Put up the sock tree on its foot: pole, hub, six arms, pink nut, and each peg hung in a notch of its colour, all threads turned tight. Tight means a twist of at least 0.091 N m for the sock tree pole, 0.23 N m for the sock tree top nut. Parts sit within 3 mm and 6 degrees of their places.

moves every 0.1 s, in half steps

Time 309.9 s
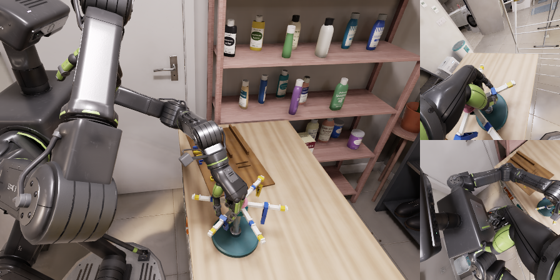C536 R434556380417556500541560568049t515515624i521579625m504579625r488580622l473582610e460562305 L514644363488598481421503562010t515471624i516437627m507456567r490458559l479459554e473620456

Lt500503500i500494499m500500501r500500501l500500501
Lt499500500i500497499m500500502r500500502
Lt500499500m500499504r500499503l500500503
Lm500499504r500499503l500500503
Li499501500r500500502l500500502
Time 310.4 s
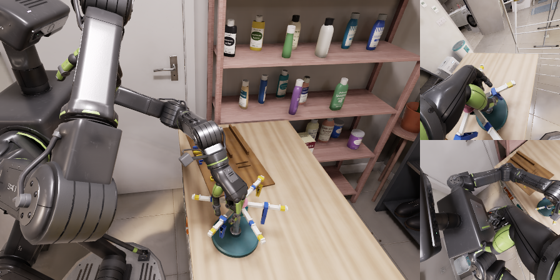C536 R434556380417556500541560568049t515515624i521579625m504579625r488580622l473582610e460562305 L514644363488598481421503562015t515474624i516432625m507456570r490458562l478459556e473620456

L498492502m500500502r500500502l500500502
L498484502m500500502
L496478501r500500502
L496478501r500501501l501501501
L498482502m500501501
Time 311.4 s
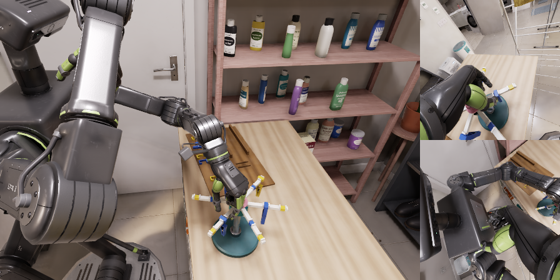C536 R434556380417556500541560568049t515515624i521579625m504579625r488580622l473582610e460562305 L514639363489598481421503562014t515474624i515433625m507457574r490460566l478461560e474618455

Le492518489
Le483538477
Le479544467
Le477542464
Le474538462
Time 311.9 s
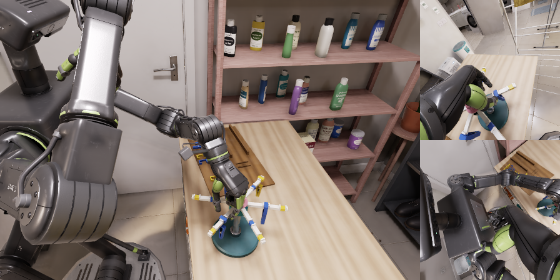C536 R434556380417556500541560568049t515515624i521579625m504579625r488580622l473582610e460562305 L514639363488597481421503562014t515474624i515433625m507457574r490460566l478461560e469627449

L496500503e477530468
Le489514484
hold
hold
hold
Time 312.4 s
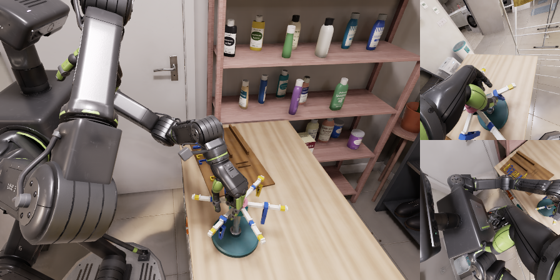C536 R434556380417556500541560568049t515515624i521579625m504579625r488580622l473582610e460562305 L514639363489598481421503562014t515474624i515433625m507457574r490460566l478461560e467631445

L495492517498504500500e506496521
L493488536494506499500e512494549
L488486562492510500500e510496582
L482488585490514500500e498506596
L481496600485516499500e477532590
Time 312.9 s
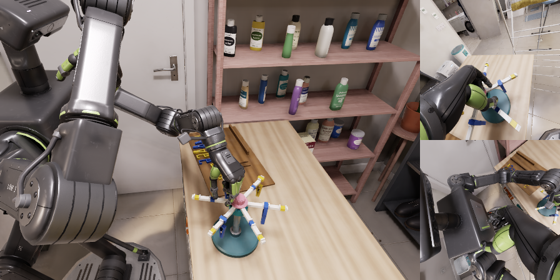C536 R434556380417556500541560568049t515515624i521579625m504579625r488580622l473582610e460562305 L512637375488596477426507567014t515474624i515433625m507457574r490460566l478461560e468631461

L478506604485516497500e460548585
L476512607484514493500
L478514604486514489500
L478518604487510486500
L476518605486508482500
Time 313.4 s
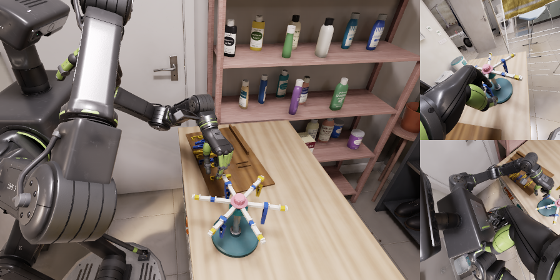C536 R434556381417556500541560568049t515515624i521579625m504579625r488580622l473582610e460562304 L507641403493593464436523573014t515474624i515433625m507457574r490460566l478461560e453643486

L475520603490506480500
L475522603495502476500
L475524601499500474500
L474524597502498471500
L474524595508496470500e401496558
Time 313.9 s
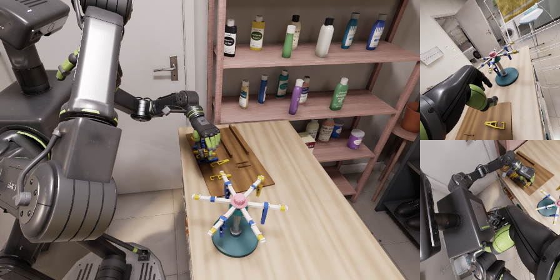C536 R434556381417556500541560568049t515515624i521579625m504579625r488580622l473582610e460562304 L501647432515591460445541573014t515474624i515433625m507457574r490460566l478461560e427646509

L473524593512494469500
L476526586517494470500
L477526582521494471500
L478524578523496473500
L480524573524496475500
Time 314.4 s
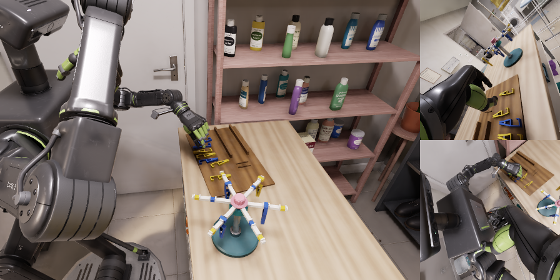C536 R434556381417556500541560568049t515515624i521579625m504579625r488580622l473582610e460562304 L497654455540588475452544576014t515474624i515433625m507457574r490460566l478461560e401640521

L479526571526496477500e432478515
L479526569528498478500e436482508
L481526569531498480500
L483526569531500480500
L481528569531500482500
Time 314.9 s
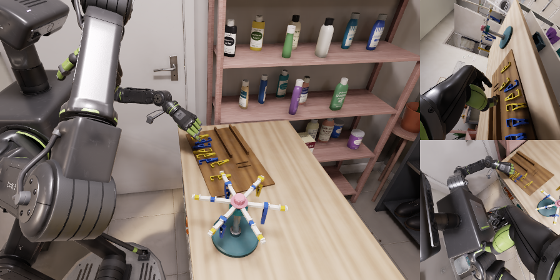C536 R434556381417556500541561568049t515515624i521579625m504579625r488580622l473582610e460562305 L492662478561580500459531586014t515474624i515433625m507457574r490460566l478461560e384634524

L481530569533500483500
L481532571533502483500
L482534573531504484500
L482538573532504486500
L483540569530504488500
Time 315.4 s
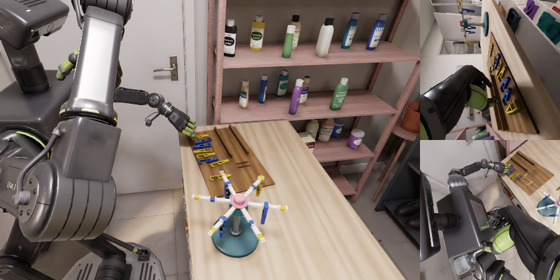C536 R434556381417556500541561568049t515515624i521579625m504579625r488580622l473582610e460562305 L487671500572566522464509593014t515474624i515433625m507457574r490460566l478461560e372631522

L486538545519502492500
L492532522509500496500
L497518507
hold
hold
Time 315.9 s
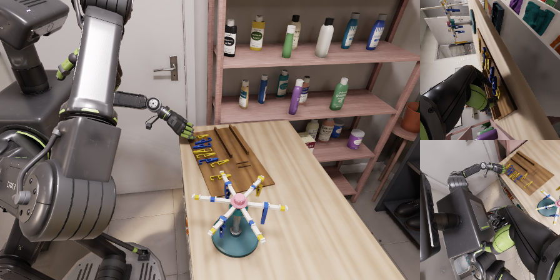C536 R434556381417556500541561568049t515515624i521579625m504579625r488580622l473582610e460562305 L485678507575561527465502593014t515474624i515433625m507457574r490460566l478461560e370634519

hold
hold
hold
L501498494
hold
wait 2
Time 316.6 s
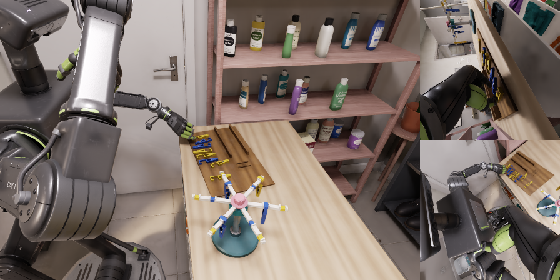C536 R434556381417556500541561568049t515515624i521579625m504579625r488580622l473582610e460562305 L486679506575561527464502593014t515474624i515433625m507457574r490460566l478461560e370634519

L494504503502500500500
L491514506
L493518503
L498518498
L500510498
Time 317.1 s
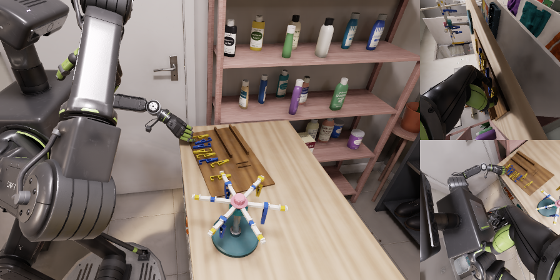C536 R433556381417556500541561568049t515515624i521579625m504579625r488580622l473582610e460562305 L485682507575560528464501593014t515474624i515433625m507457574r490460566l478461560e369636517

hold
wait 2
L498500498
L495500497
hold
hold
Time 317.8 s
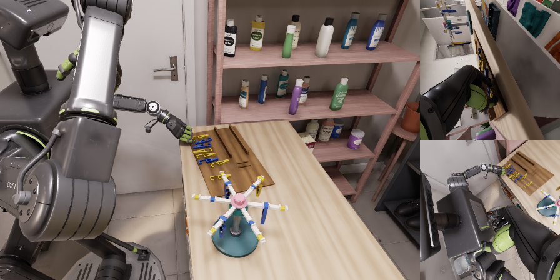C536 R434556381417556500541561568049t515515624i521579625m504579625r488580622l473582610e460562305 L484683507575561528464501593014t515474624i515433625m507457574r490460566l478461560e369636517

hold
Lt500496500i501504500
hold
Lt500496500i500505500
Lt500496500i500504500
Lt500496500i500504500
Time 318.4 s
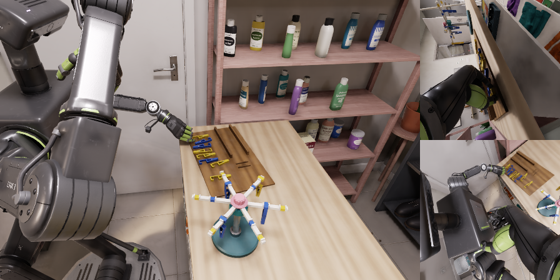C536 R434556381417556500541561568049t515515624i521579625m504579625r488580622l473582610e460562305 L484683507575561528464501593008t515470624i515437626m507457574r490460566l478461560e369636517

Lt500499499i500502499
Lt500495498i501506498m500500499r500500499l501500499
Lt501490497i502510497m500500497r500500497l501499497
L500490498t501489497i502510497
L499474496m500500497r500500497
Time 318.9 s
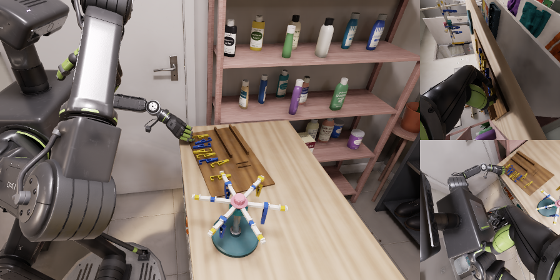C536 R434556381417556500541561568049t515515624i521579625m504579625r488580622l473582610e460562305 L484683507575561528464501593006t515469624i516438625m507457572r490460563l479460557e369636517

L503454483498504502500i501510497m500500497r500500497l501500498
L507434462493510507500m500500497l501500498
L512428438488514511500m500500497r500500497l500500498
L518432415480516514500m500500497l500500498
L522442402473518518500m500500497r500499497l500500498
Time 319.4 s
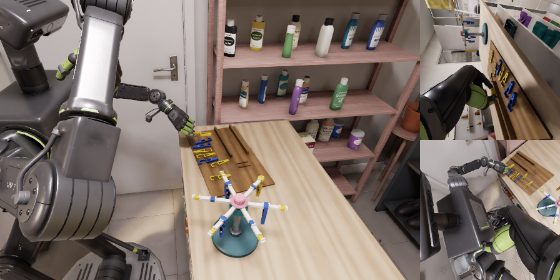C536 R433556381417556500541561568049t515515624i521579625m504579625r488580622l473582610e460562305 L488665491571570511475510596006t515469624i516439625m507457567r490460559l479460554e376628525

L521450398467522521500e578474534
L519458400468524523500m500500497r500499498l500499498
L519462407472522522500
L517468411474522523500e582532490
L517470411481524526500m500499499r500499499l500499499e586572463
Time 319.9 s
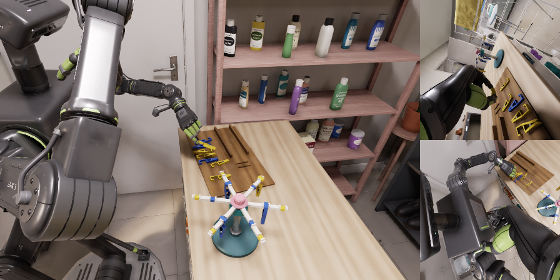C536 R434556381417556499541561568049t515515624i521579625m504579625r488580622l473582610e460562305 L493656463552582477491532594006t515469624i516439625m507457564r490459557l478459552e398626530

L517470407485524527500e600574450
L518468403494526530500e616554445
L517468399502526532500m500499500r499499499e631530440
L518466393509526537500
L519466388518526541500
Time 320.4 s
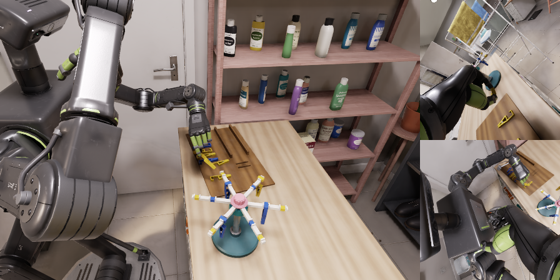C536 R434556381417556499541561568049t515515624i521579625m504579625r488580622l473582610e460562305 L497648435516594469504530595007t515469624i516439625m507455563r490457556l478458551e431638514

L518466382527524544500
L515466379532522547500
L513468379532518549500
L509470380532514547500
L504474385527510544500e574424369
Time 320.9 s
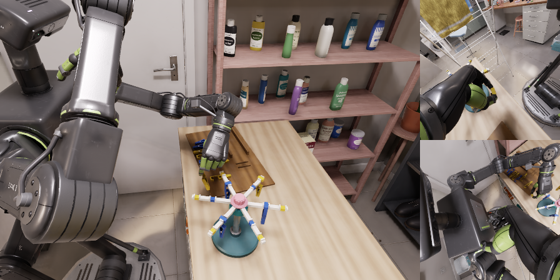C536 R434556381417556499541561568049t515515624i521579625m504579625r488580622l473582610e460562304 L499642406472596497513507599007t515469624i516439625m507455563r490457556l478458551e468625479

L500482394520506539500e553420386
L499494421511502526500e529446409
L499508451505500513500
L498514478501500506500
L497508494
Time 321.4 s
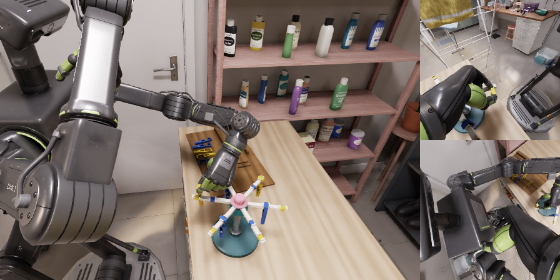C536 R434556380417556500541560568049t515515624i521579625m504579625r488580622l473582610e460562304 L498641387451586510517498599007t515469624i516439625m507455563r490457556l478458551e475613457

L498500500
hold
hold
hold
hold
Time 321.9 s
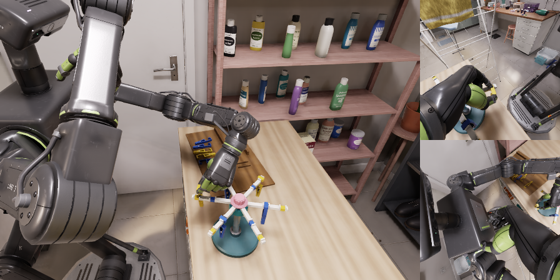C536 R434556380417556500541560568049t515515624i521579625m504579625r488580622l473582610e460562304 L498641387451587509517499599007t515469624i516439625m507455563r490457556l478458551e475614457

L497498505
L497498507
L497498505
hold
hold
L496498499498496500500
